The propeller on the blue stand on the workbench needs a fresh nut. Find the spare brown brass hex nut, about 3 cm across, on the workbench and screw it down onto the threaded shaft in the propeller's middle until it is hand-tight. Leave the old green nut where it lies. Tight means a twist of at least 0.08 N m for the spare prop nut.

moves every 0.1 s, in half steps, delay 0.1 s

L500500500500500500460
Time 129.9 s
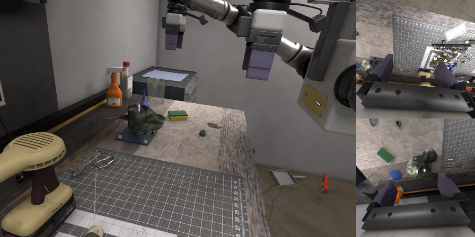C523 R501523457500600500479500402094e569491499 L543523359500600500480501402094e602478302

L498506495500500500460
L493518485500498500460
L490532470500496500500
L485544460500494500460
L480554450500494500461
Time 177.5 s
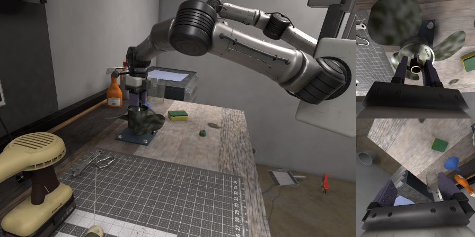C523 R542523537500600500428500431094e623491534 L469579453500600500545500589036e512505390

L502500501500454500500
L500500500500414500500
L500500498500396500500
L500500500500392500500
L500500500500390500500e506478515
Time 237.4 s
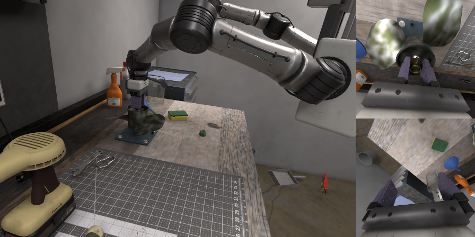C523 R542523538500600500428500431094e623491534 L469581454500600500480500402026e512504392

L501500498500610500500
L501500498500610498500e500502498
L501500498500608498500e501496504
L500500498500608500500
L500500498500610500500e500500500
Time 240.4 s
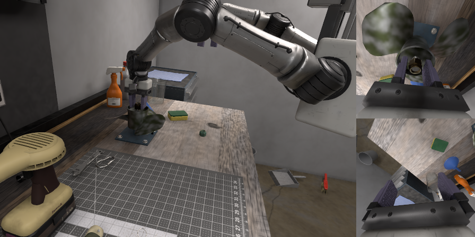C523 R542523537500600500428500431094e623491534 L469582454500600500401500511036e515495399

L500500498498390500500
L500500500500390500500e500498502
L500498502500390500500e497504497
L500500498500390500500
L500500500500392500500e500502498
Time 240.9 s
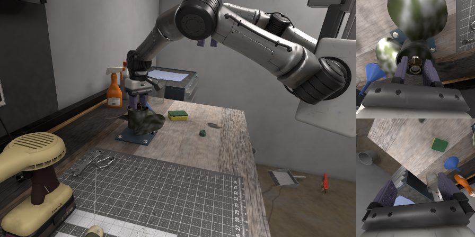C523 R542523537500600500428500431094e623491534 L469582454500600500438500422036e515495400

L500500502500392500500
L500500498500390500500e500502498
L500498500500390500500e499502496
L500500500500390500500e500500498
L500500500500392500500e500500498
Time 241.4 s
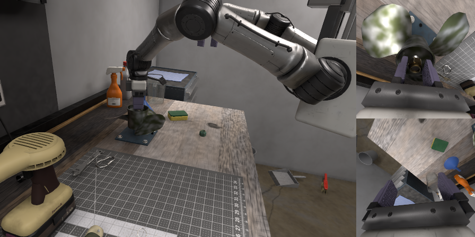C523 R542523537500600500428500431094e623491534 L469582454500600500533500406036e515495400

L500500500500392500500e500500500
L500502500500390500500e500502500
L500500500500390500500e500502498
L500500500500398500500e500500500
L500500500500436500500
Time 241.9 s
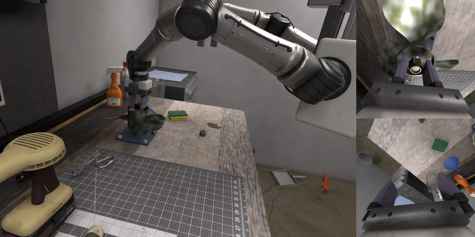C523 R542523537500600500428500431094e623491534 L469582454500600500594500467036e515495400

L500500500500476500500
hold
L500500500500500500485
hold
hold
hold
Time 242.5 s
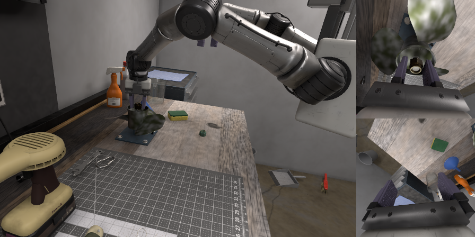C523 R542523537500600500428500431094e623491534 L469582454500600500600500506036e516494400

hold
hold
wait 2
L500500500500546500500
L500500500500590500500
L500500500500608500500
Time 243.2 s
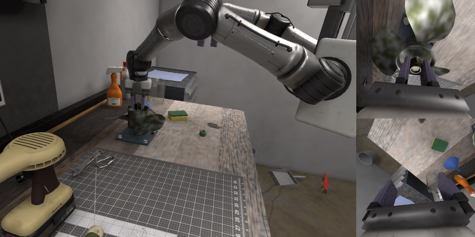C523 R542523537500600500428500431094e623491534 L469582454500600500600500502026e515495400

L500500500500608500500
L500500500500608500500
L500498500500608500500
L500498500500610500500
L500498500500610500500
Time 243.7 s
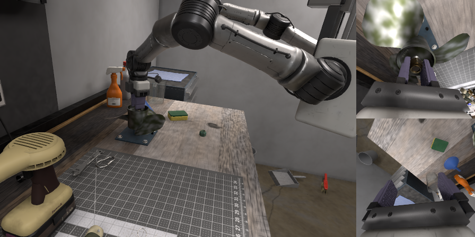C523 R542523538500600500428500431094e623491534 L469582454500600500549500413026e513501395

L502498500500608500500
L502498500500608500500
L502498500500610500500e500500498
L502498500500610500500
L501498498500610500500e498500500
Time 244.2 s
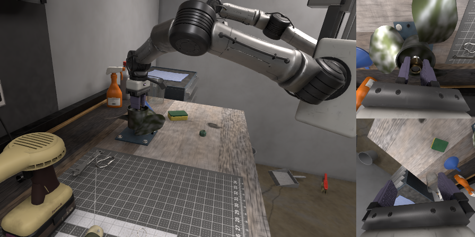C523 R542523538500600500428500431094e623491534 L469582454500600500452500412026e512504392

L501498498500608498500e500496502
L501498498500608498500
L500498498500608500500e500498500
L500498498500610498500e501496504
L500498498500610498500
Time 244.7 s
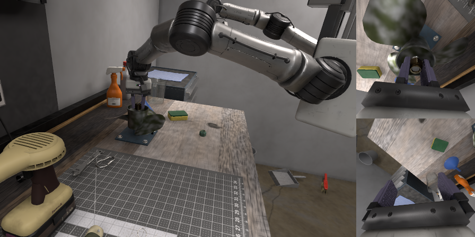C523 R542523538500600500428500431094e623491534 L469582454500600500400500494026e512504392

L500498498500610500500e500498500
L500498498500608500500
L500498498500608500500e500500500
L498498499500610500500e501496504
L498498499500610500500
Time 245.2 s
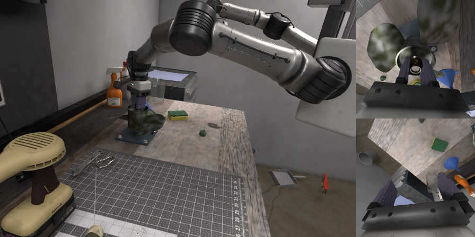C523 R542523538500600500428500431094e623491534 L469582454500600500441500581026e512504392

L498498499500610500500e500500500
L498498499500610500500e500498502
L498498499500602500510
L498498499500564500500
L498498499500524500500
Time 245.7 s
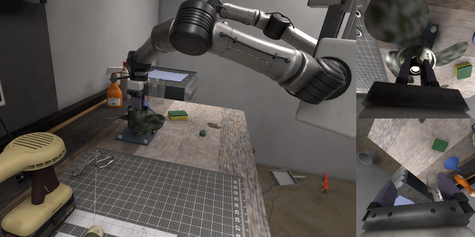C523 R542523538500600500428500431094e623491534 L469582454500600500535500594026e512505391

hold
hold
hold
L502502501500492500500
L500500502500456500500
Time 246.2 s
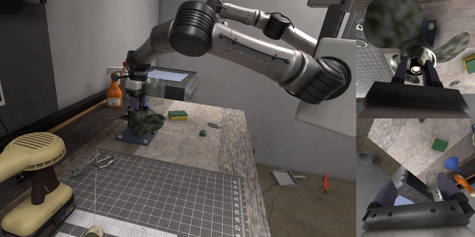C523 R542523537500600500428500431094e623491534 L469582453500600500545500589036e512505391

L500500500500416500500
L500500500500394500500
L500500500500390500500
L500500500500390500500e507476519
L500500500500392500500
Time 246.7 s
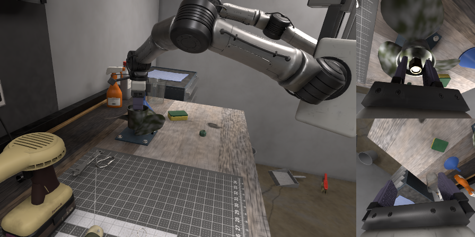C523 R542523537500600500428500431094e623491534 L469582454500600500475500597036e513502393

L500498500500390498500
L500500500500390498500
L500500500498392500500
L500500500498392500500e508478525
L500500500500390500500e505486513
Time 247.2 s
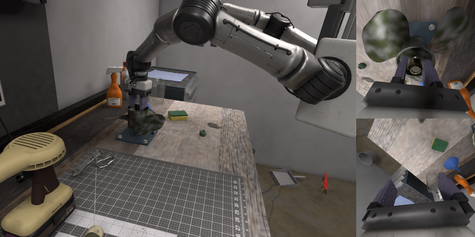C523 R542523537500600500428500431094e623491534 L469582454500600500405500531036e514497398

L500500500500390500500e502494508
L500500498500392500500e500500500
L500500500500392500500e499502496
L500500500500390500500e500500500
L500500500500390500500e500502498
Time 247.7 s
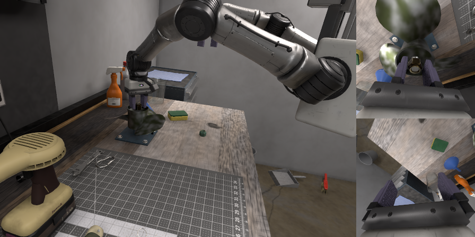C523 R542523537500600500428500431094e623491534 L469582454500600500423500436036e515495400

L500500500500392500500
L502500500500390500500e500498502
L500500500498390500500e500498502
L500500500500390500500e499502496
L500500500500392500500e499504494
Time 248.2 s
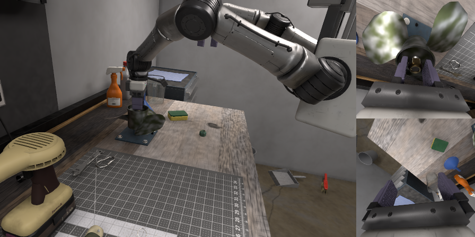C523 R542523537500600500428500431094e623491534 L469582454500600500513500401036e515495400

L500500500500392500500
L500500500500390500500e500498502
L500498502500390500500e500500500
L500500500500390500500e500502498
L500500500500398500500
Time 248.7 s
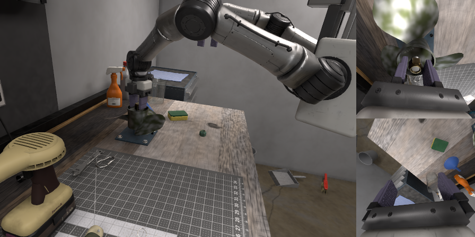C523 R542523538500600500428500431094e623491534 L469582454500600500591500458036e515495400

L500500500500436500500
L500500500500476500500
hold
L500500500500500500485
hold
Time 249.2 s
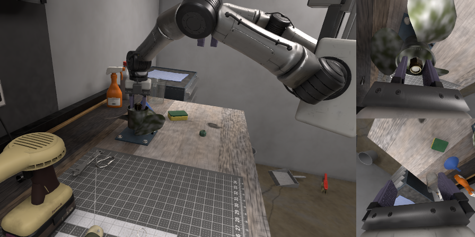C523 R542523537500600500428500431094e623491534 L469582454501600500600499506036e516494401

hold
hold
hold
hold
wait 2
L500500500500546500500
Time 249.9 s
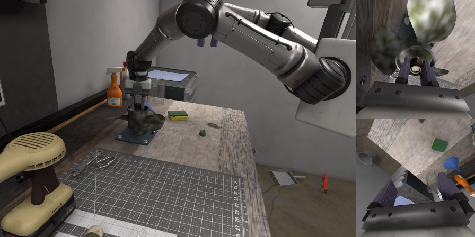C523 R542523537500600500428500431094e623491534 L469582454501600500600499506026e516494401

L500500500500590500500
L500500500500608500500
L500500500500608500500
L500500500500610500500
L500500500500610500500
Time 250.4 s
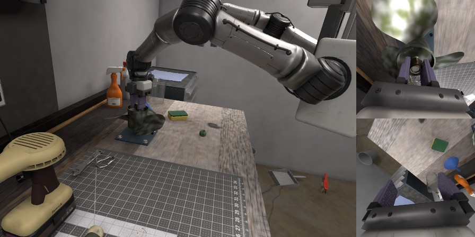C523 R542523537500600500428500431094e623491534 L469582454500600500579500438026e514498397

L500500500500610500500
L500500500500608500500
L500500500500608500500
L500500500500608500500
L500500500500610500500
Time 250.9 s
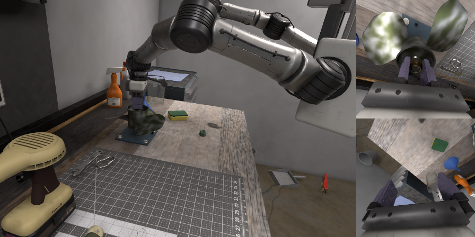C523 R542523537500600500428500431094e623491534 L469582454500600500490500400026e513503393

L500500498500610500500e500498500
L500500498500610498500
L500500498500610498500e500498502
L500500498500608500500e501498498
L500500498500608498500
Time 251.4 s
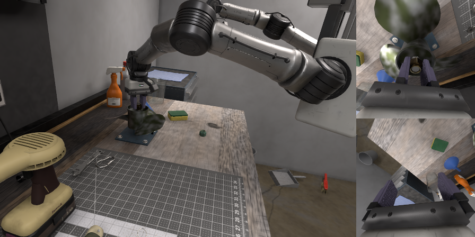C523 R542523538500600500428500431094e623491534 L469582454500600500410500456026e512504392

L500500498500610498500e500498502
L500500498500610500500
L500500498500608500500e500502498
L500500498500608498500e501498504
L500500498500610500500
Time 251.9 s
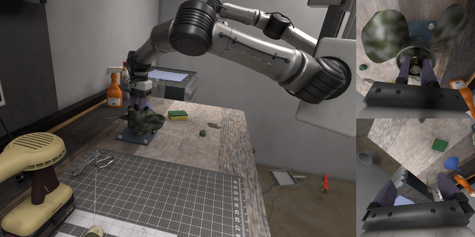C523 R542523538500600500428500431094e623491534 L469582454500600500414500551026e512505392

L500500498500610500500e499500502
L500500498500608500500e501494504
L500500498500610500500
L500500498500610500500e500500500
L498500499500602500510
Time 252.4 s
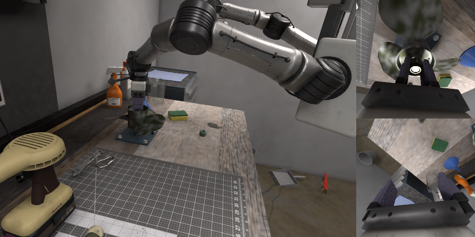C523 R542523538500600500428500431094e623491534 L469582454500600500488500599026e512504392

L498500499500564500500
L498500499500524500500
hold
hold
L502500501
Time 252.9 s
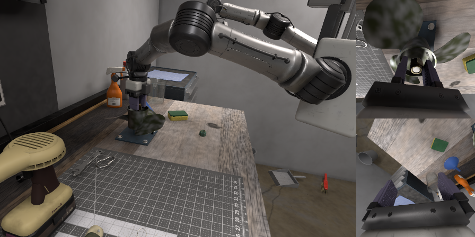C523 R542523537500600500428500431094e623491534 L469582453500600500545500589036e512505391

L502500501500492500500
L500498500500456500500
L500500500500414500500
L500500500500394500500e506478515
L500500500500392500500
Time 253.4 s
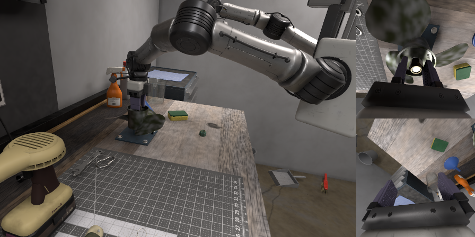C523 R542523537500600500428500431094e623491534 L469582454500600500515500599036e512504392

L500498502500392500500
L500500500498390500500
L500500500498390500500
L500500500500392500500e507478521
L500500500500392500500
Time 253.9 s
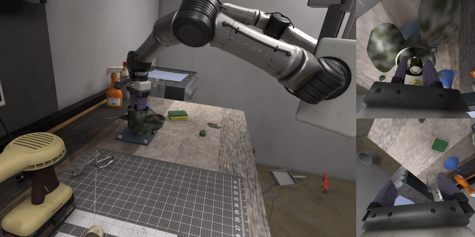C523 R542523537500600500428500431094e623491534 L469582454500600500425500566036e514498397

L500498500500390500500
L500500500500390500500e504494507
L500500500500390500500e500504498
L500500500500392500500e500502498
L500500500500392500500e500500498
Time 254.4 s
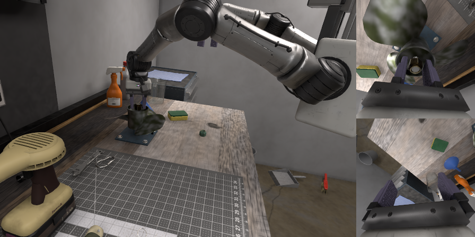C523 R542523538500600500428500431094e623491534 L469582454500600500404500471036e515495400

L500500500500390500500e500500498
L500502498500390500500e500500502
L500500498500392500500e500502498
L500500500500392500500
L500500500500390500500e500498502
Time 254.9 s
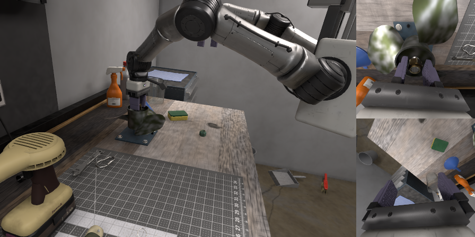C523 R542523538500600500428500431094e623491534 L469582454500600500473500404036e515495400

L500500502500390500500e500498502
L500500500500392500500e499502496
L500498500500392500500e499504494
L500500500500390500500
L500500500500390500500e500498502
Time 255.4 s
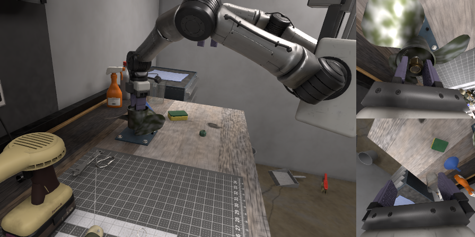C523 R542523537500600500428500431094e623491534 L469582454500600500559500419036e515495400

L500500502500392500500
L500500500500398500500e501494506
L500498500498434500500
hold
hold
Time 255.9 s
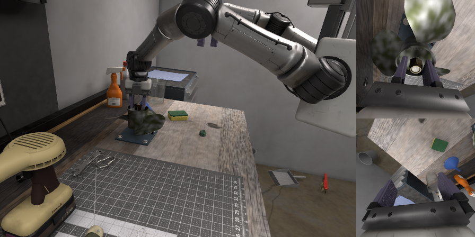C523 R542523537500600500428500431094e623491534 L469582454500600500600500504036e516494401

L500500500500500500485
hold
hold
hold
hold
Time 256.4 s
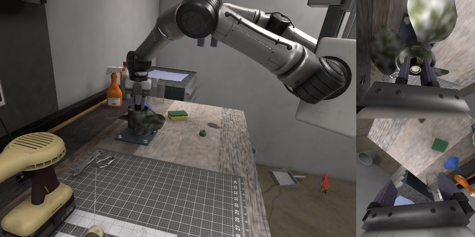C523 R542523537500600500428500431094e623491534 L469582454500600499600500506027e516494402

hold
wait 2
L500500500502546500500
L500500500502590500500
L500500500500608500500
L500500500502608500500
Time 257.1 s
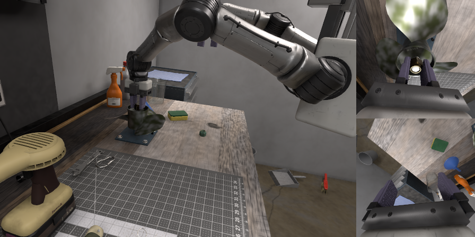C523 R542523537500600500428500431094e623491534 L469582454500600500593500464026e515496399

L500500500502608500500
L500500500500610500500
L500500500500610500500
L500500500500608498500
L502500500500610498500
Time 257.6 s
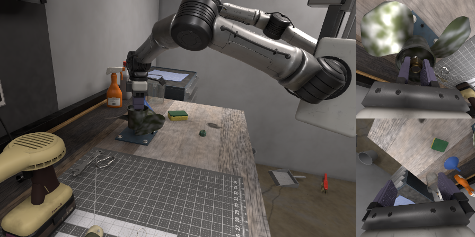C523 R542523538500600500428500431094e623491534 L469582454500600500520500402026e513501394

L502500500500610500500
L502500500500608498500
L501500498500608498500e500502500
L501500498500608498500
L501500498500610498500e500498502
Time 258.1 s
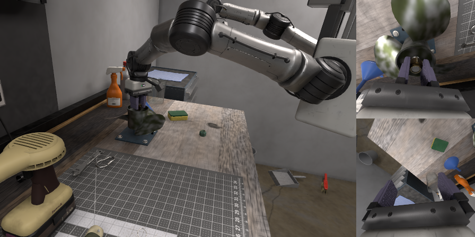C523 R542523538500600500428500431094e623491534 L469582454500600500428500431026e512504392

L500500498500610498500e501496504
L500500498500610498500
L500500498500610500500e500498502
L500500498500608500500
L500500498498608500500e500502498
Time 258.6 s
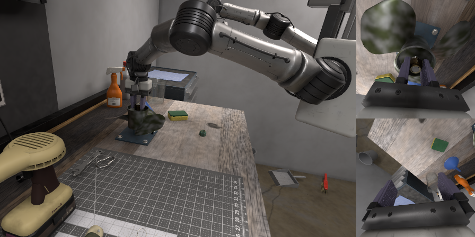C523 R542523538500600500428500431094e623491534 L469582454500600500403500524026e512504392

L500500498500608500500e499500502
L500500498500608500500
L500500498498610500500e499500504
L498500499498610500500e501496506
L498500499500610500500
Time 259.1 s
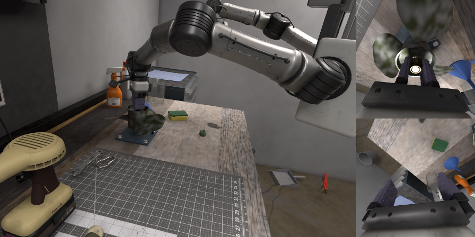C523 R542523538500600500428500431094e623491534 L469583454500600500468500595026e512505392

L498500499500608500500e501496504
L498500499500600500510
L498500499500564500500
L498500499500524500500
L500500500500504500500
